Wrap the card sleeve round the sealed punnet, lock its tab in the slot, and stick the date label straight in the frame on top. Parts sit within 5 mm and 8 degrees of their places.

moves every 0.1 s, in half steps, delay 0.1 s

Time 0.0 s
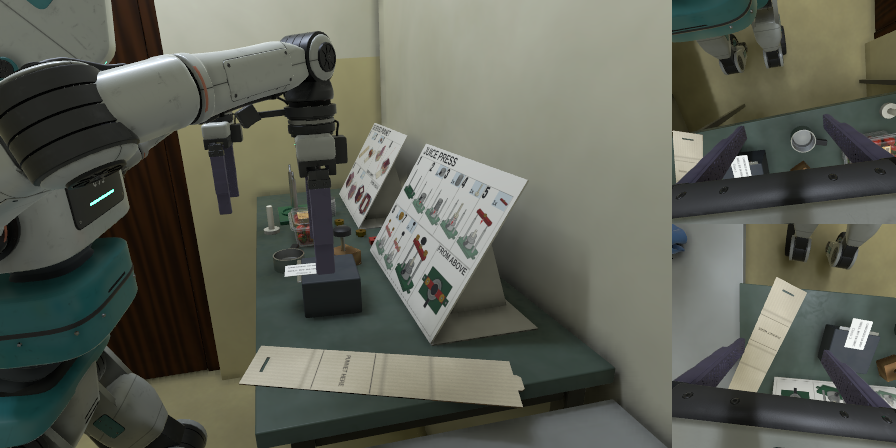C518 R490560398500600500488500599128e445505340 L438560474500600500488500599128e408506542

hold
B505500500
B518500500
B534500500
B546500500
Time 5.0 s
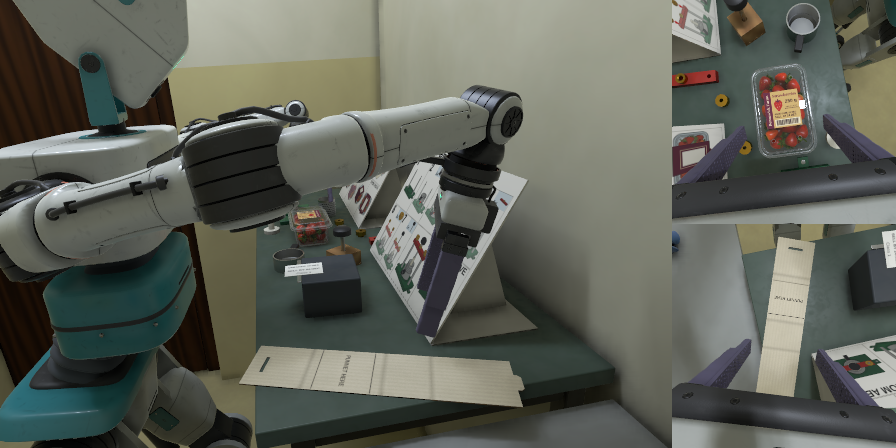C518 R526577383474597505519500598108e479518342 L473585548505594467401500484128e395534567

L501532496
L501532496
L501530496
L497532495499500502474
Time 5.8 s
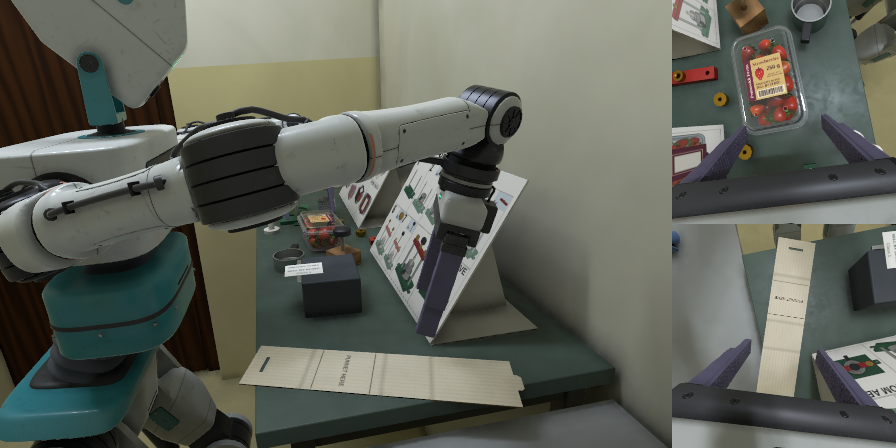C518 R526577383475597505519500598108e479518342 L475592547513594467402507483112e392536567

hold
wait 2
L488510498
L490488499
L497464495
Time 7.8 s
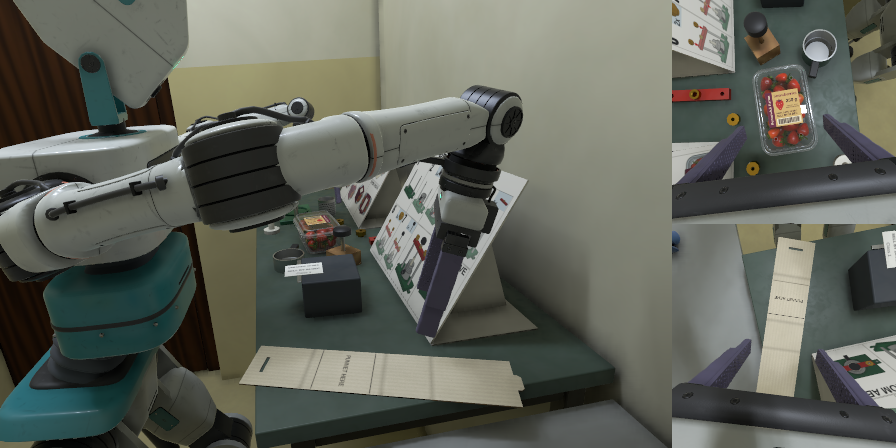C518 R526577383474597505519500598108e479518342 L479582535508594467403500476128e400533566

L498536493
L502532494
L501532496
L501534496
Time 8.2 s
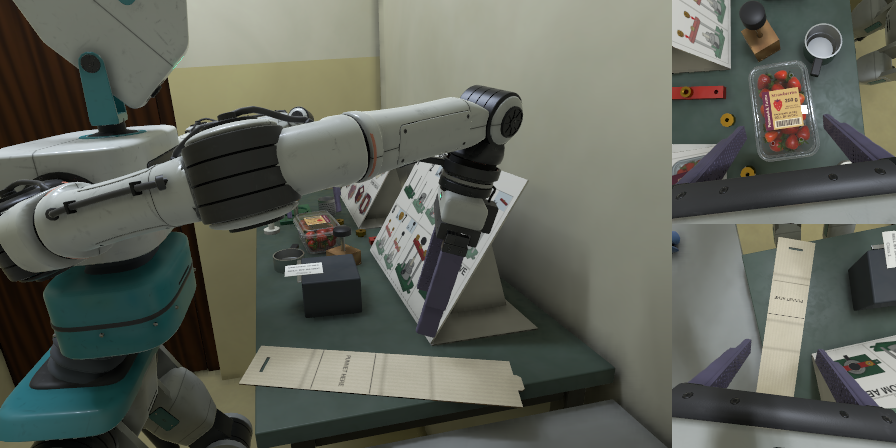C518 R526577383474597505519500598108e479518342 L479589534509594467403500474128e399534566

L501532496
L499526496
L501514498
hold
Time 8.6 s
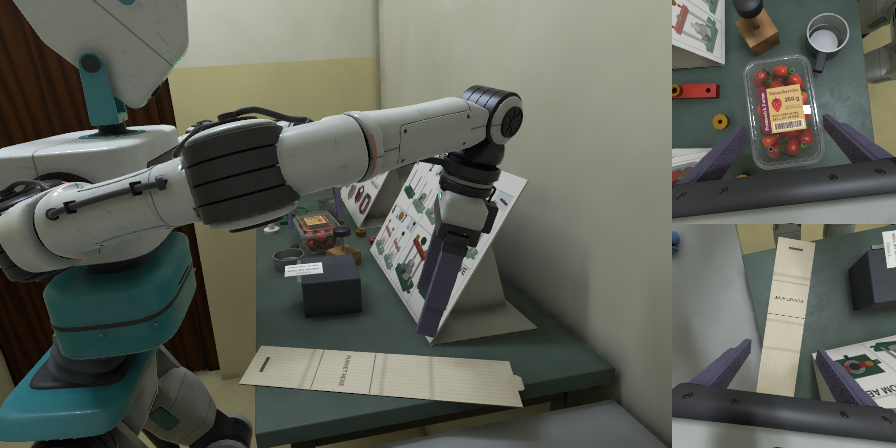C518 R526577383474597505519500598108e479518342 L479595533509594467403500474128e399535566

L500500500
L500500500500500500474
hold
hold
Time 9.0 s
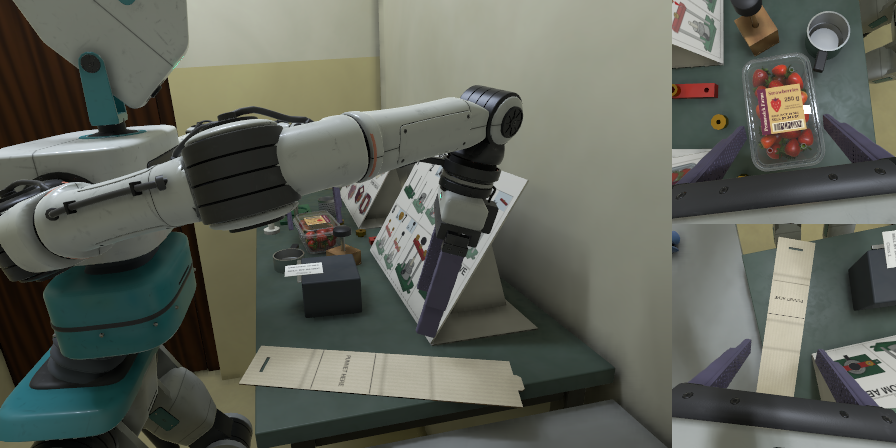C518 R526577383474597505519500598108e479518342 L479596533509594467403500474127e399535566

hold
hold
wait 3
L500478500
L500454500
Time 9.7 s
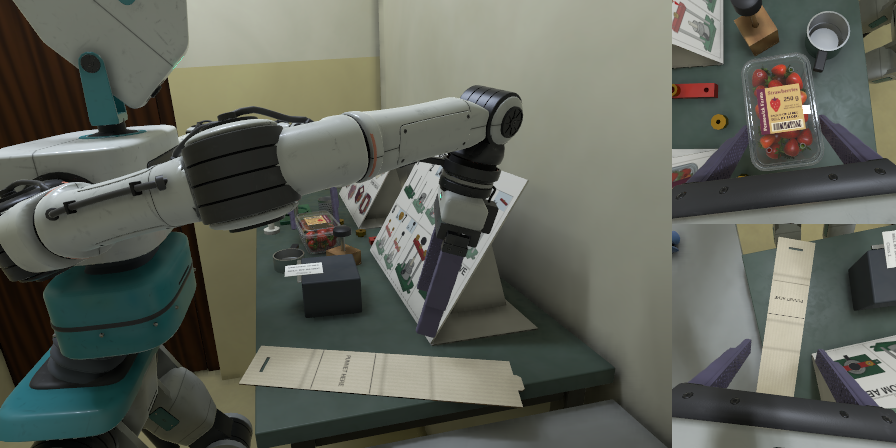C518 R526577383474597505519500598108e479518342 L479596533508594467403500474112e399535566

L501434498
L501422498500502500500
L501412498500504500500
L501408490500508500500e518472495
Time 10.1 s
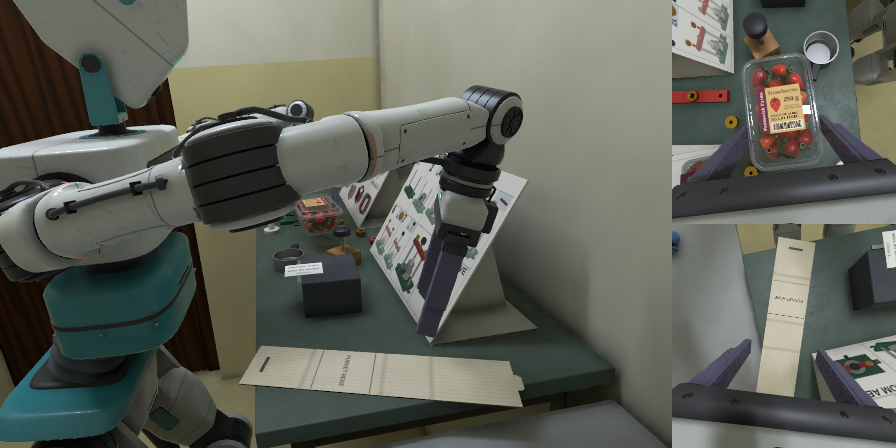C518 R526577383474597505519500598108e479518342 L479581533508594468403500475112e401534566

L505420466498508499500e529472495
L507438439500508500500e536476493
L510468417500508500500e539480492
L514486406498508499500e539480490
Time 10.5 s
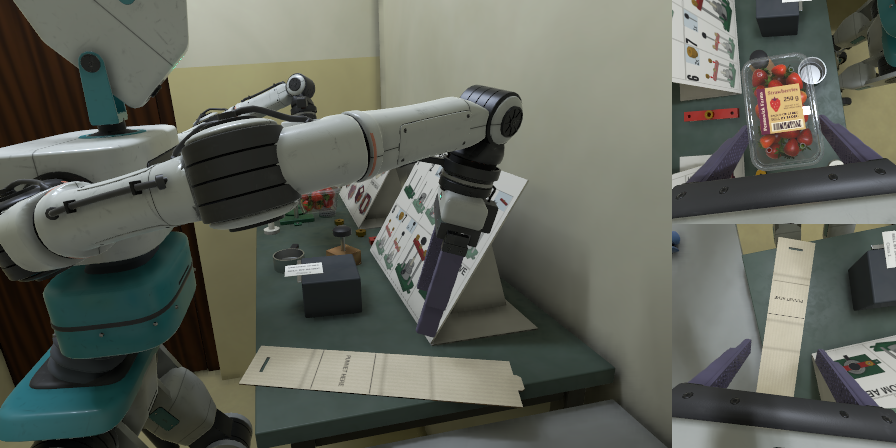C518 R526577383474597505519500598108e479518342 L481565521506594468402500482112e409527565

L513496403498508499500
L515498404498508499500
L515500404498506499500
L513498403498506499500
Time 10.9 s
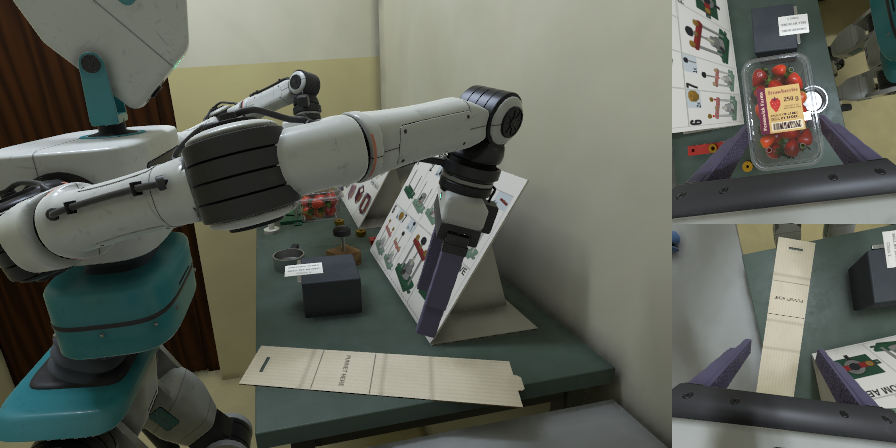C518 R526577383474597505519500598108e479518342 L483565503505594467401500487112e417524562

L513498403498508499500
L513498403498508499500e559476467
L515498404498506499500e559476462
L515498404498506499500e560478457
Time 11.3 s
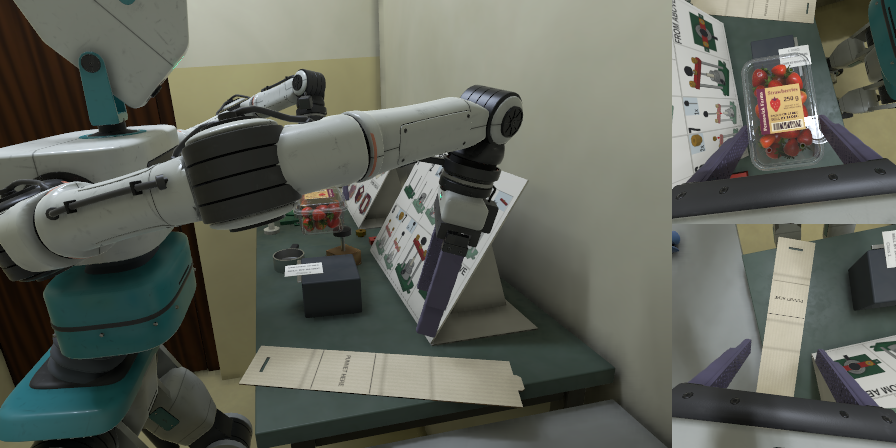C518 R526577383474597505519500598108e479518342 L486565481503594467400500492112e430519556

L515498404498508499500e560480452
L513498403498508499500e560482446
L513498403498506499500e557484443
L515498404498506499500e554484438
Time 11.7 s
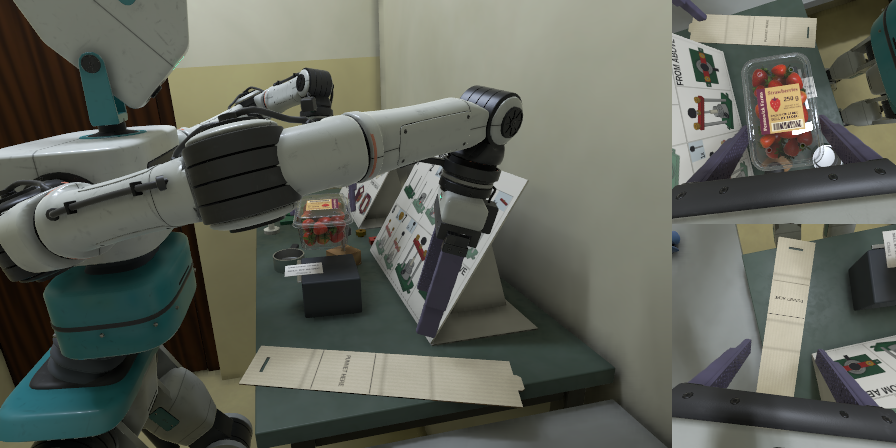C518 R526578383474597505519500598108e479518342 L489565460501594467400500497112e444515545

L514498406498506499500e551484433
L512498405498506499500
L513498403498508499500
L515498404498508499500
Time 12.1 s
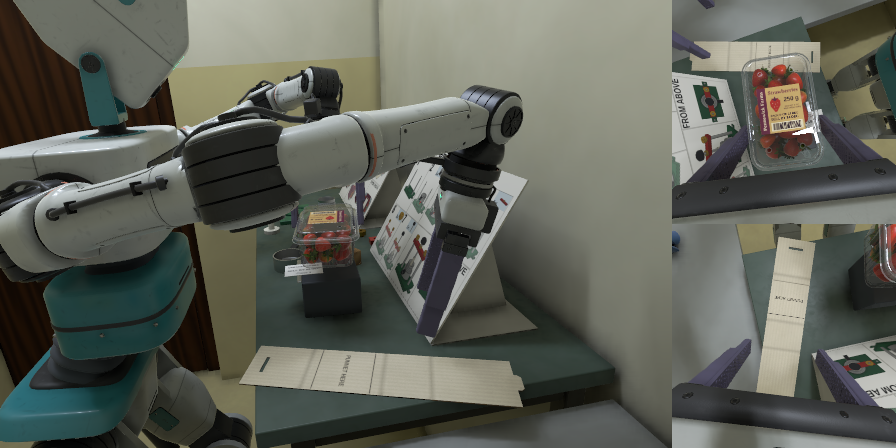C518 R526577383474597505519500598108e479518342 L492565439499594467400500502112e456511529

L515498404498506499500
L515498404499506497500
L514498406499506497500e524494413
L514500406498508499500e518496411
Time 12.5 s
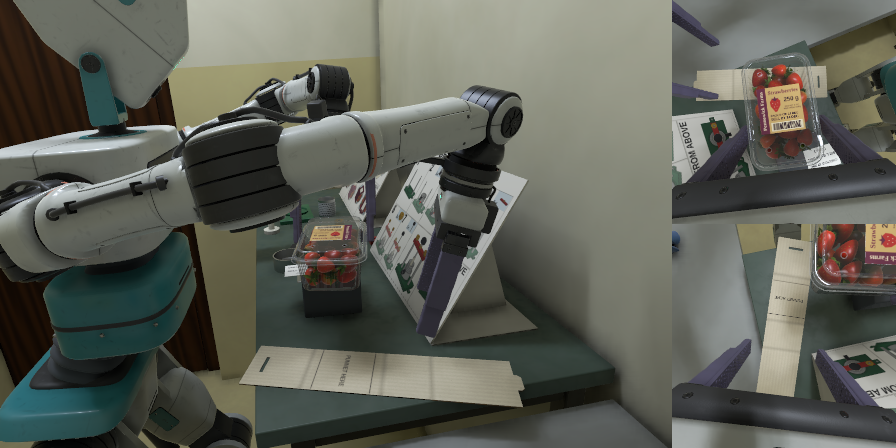C518 R526577383474597505519500598108e479518342 L495565418497594467400500508112e464510510

L514508406498508499500e515504410
L512520411498508499500
L508548435499508497500
L506574462499508497500
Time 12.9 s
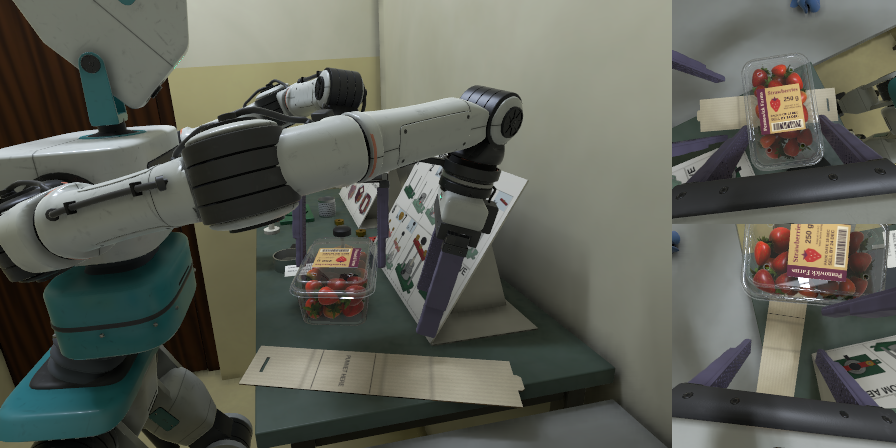C518 R526578383474597505519500598108e479518342 L498570397495594467401500515112e468513487

L505588485498506499500
L503586497498506499500e510540503
L499570502
L499548502
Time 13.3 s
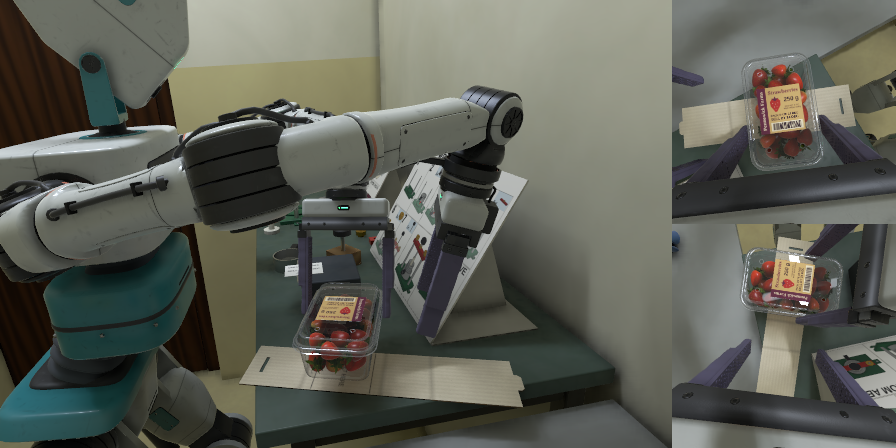C518 R526578383474597505519500598108e479518342 L498587395494594467402500518112e470521485

L499522502
hold
L500498500
L500498500
R502504501 L500500500
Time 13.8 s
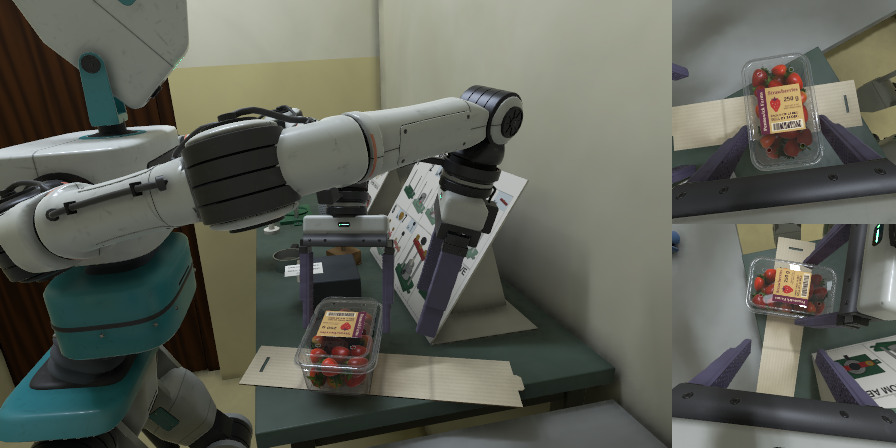C518 R526577383474597505519500598108e479518342 L498592395494594467402501519112e471524486

R506520500 L498508499
R511542497 L498516499
R518564497 L498516499
R520576496 L500514500499500502510
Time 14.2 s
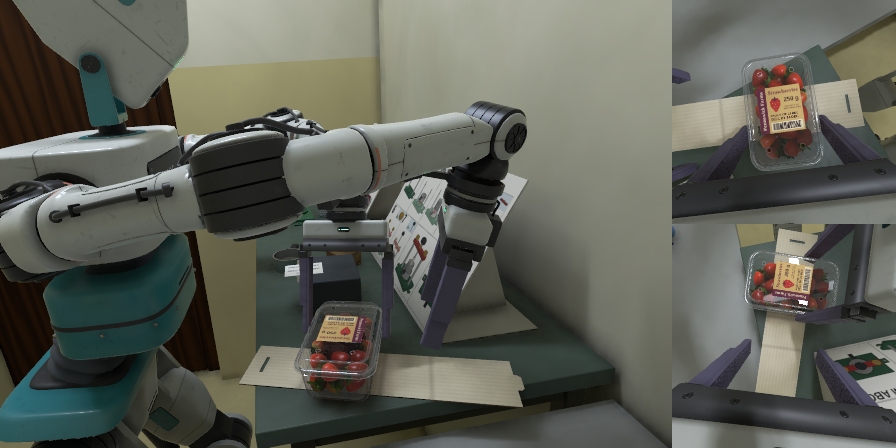C518 R528586383474596505519500598108e480522343 L498594395494594467402501519112e471525486

R513576498 L500508500
R507568498501500498500 L499502502497500501500
R503554499 L500500506489500501500
R501540498 L502500513478500503500
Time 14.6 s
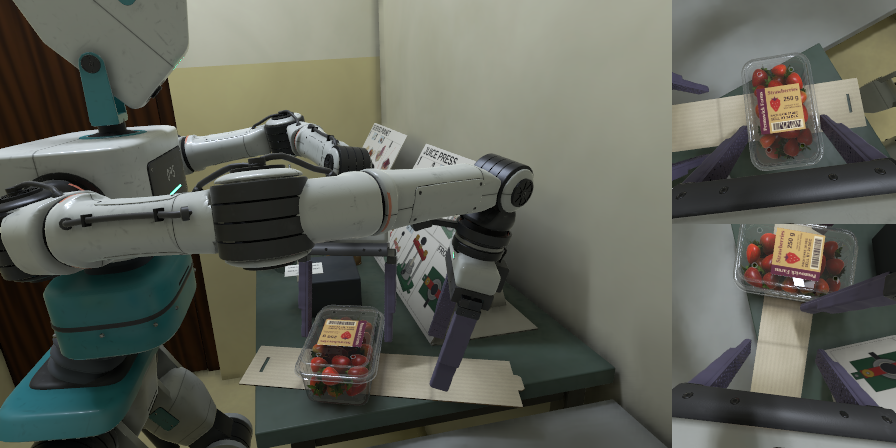C518 R530601382474597505518500598108e482529343 L498595395493593464402500519122e472527488

R500528500 L506498521471500505500
R500522500500500500486 L505498523468500507500
R500512500 L504498520468500507500
L505496518468500507500
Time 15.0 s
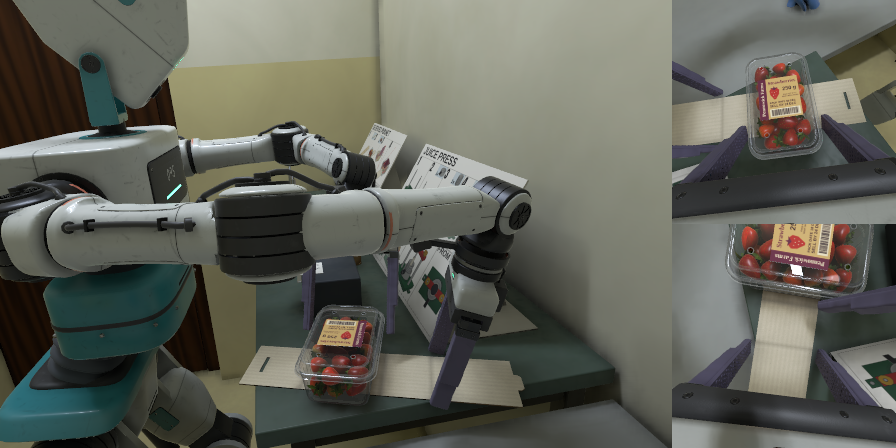C518 R530605382475597505518500598108e482531343 L499595400490584446402500518122e471534501

L505496518471500505500
L503498516477500505500
L501500509487500502500
L501500503
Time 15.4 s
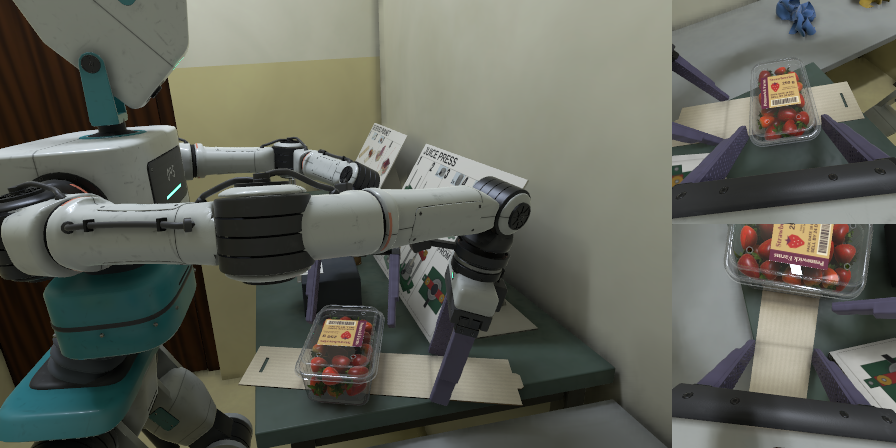C518 R530605383475597506518499598096e482531343 L500594403488571431402501518122e468544513

Le500496500
L501500498501500503480
hold
L500502500500500500500
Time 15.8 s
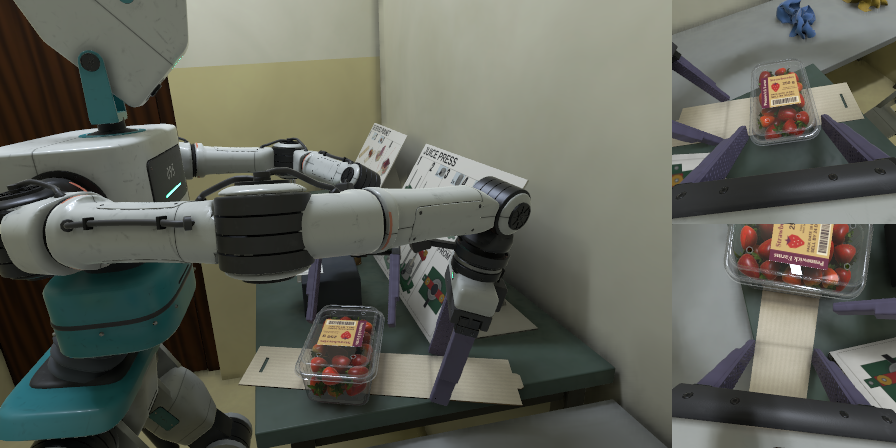C518 R530605383475597506518499598096e482531343 L500594403487571431402500518122e468544513

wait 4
L500502500
L500504500
hold
hold
R499492497499500497500
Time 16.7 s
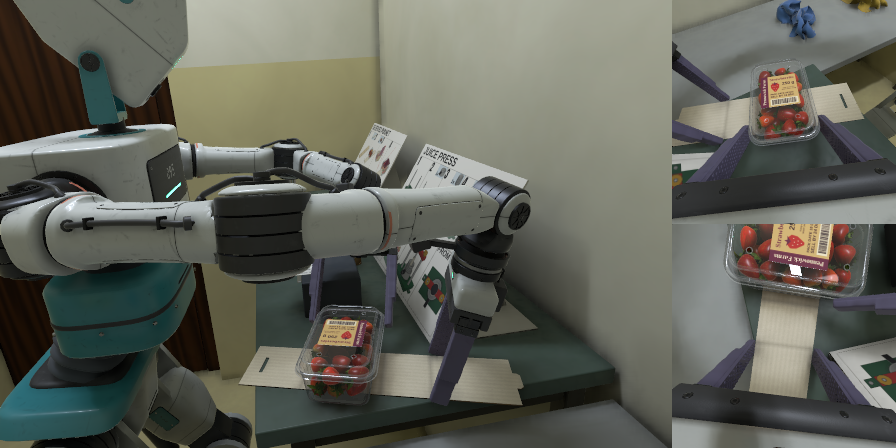C518 R530605383475597505518499598096e482531343 L500594403487571430402500518112e468545513

R496480499497500495500
R494470500498500493500
R491466501497500491500
R487464502497500489500
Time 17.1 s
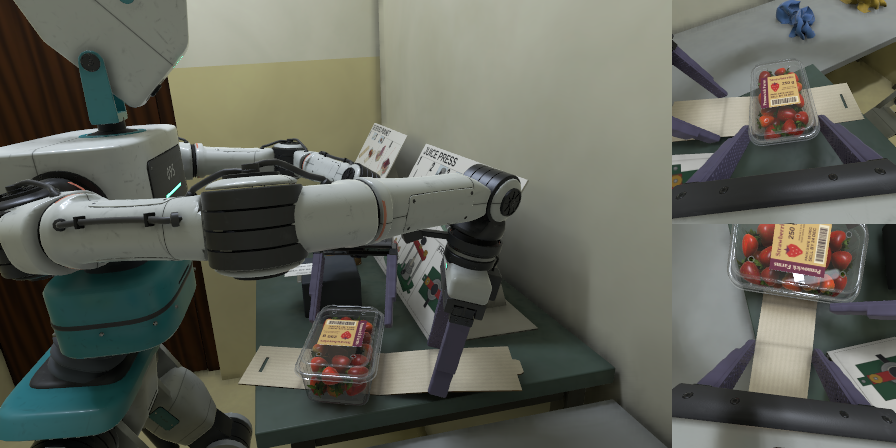C518 R529600382481598504519500598096e480527339 L500594403487571430402500519112e468545513

R482458505497500489500
R473456506498500487500e477466467
R466458508498500487500e473464466
R460462508498498487500
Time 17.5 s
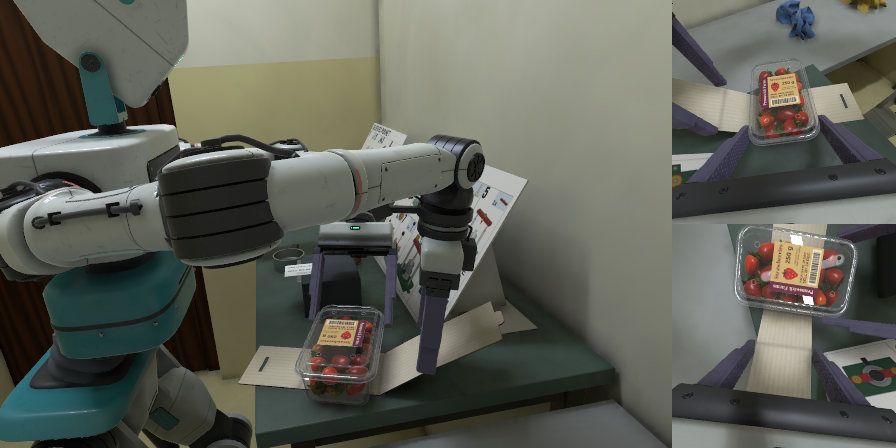C518 R525592383491600502519500598096e476522333 L499594403487571430402500518112e468545513

R455470508496498486500
R451476509496500486500
R450484511498500487500
R455492508497500489500
